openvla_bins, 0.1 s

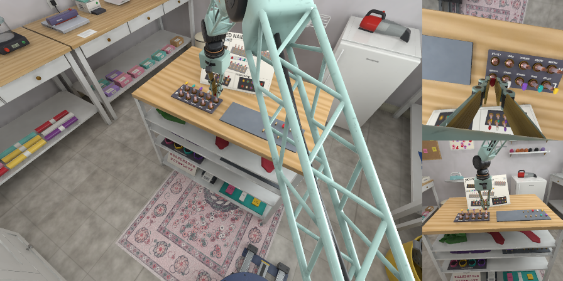R 27 -263 1074, 5 53 85, -86 -41 31, 15. Camera 778, 0 -60 -80

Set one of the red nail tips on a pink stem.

128 128 128 128 128 128 40
